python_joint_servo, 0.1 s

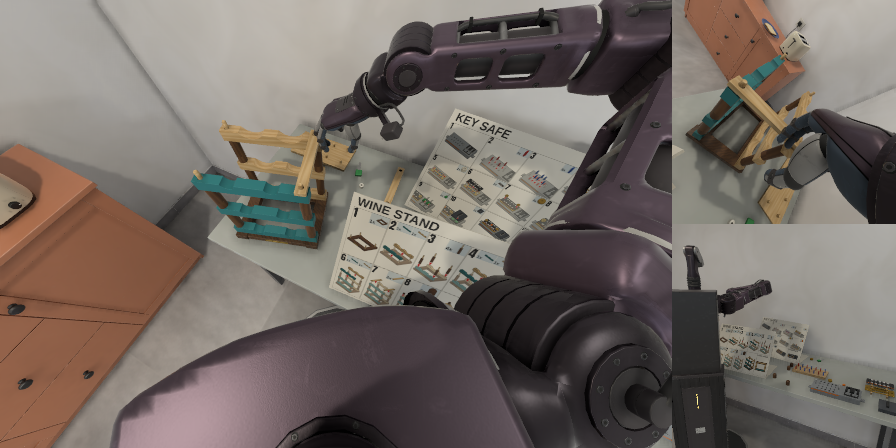R joints 116 54 -117 120 95 -41 -4, 457 -105 301, 12 -5 -99, 41 91 0, 38, tips 13 14 105, 20 64 106, 5 65 105, -8 34 55, -18 33 50. Torso joints 721. Base. Camera 112 -17 642, 44 -10 -89, -23 -97 0
arm.servo_j([2.021, 0.944, -2.042, 2.090, 1.657, -0.707, -0.073])
arm.gripper.move(0.038)
arm.move_thumb(0.013, 0.014, 0.105)
arm.move_index(0.020, 0.064, 0.106)
arm.move_middle(0.005, 0.065, 0.105)
arm.move_ring(-0.008, 0.034, 0.055)
arm.move_little(-0.018, 0.033, 0.050)
torso.move(0.721)
base.move(0.000, 0.000, 0.000)

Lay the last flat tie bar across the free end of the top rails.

arm.servo_j([1.961, 1.061, -2.090, 2.055, 1.650, -0.676, -0.194])
arm.move_thumb(0.012, 0.013, 0.104)
arm.move_index(0.020, 0.065, 0.105)
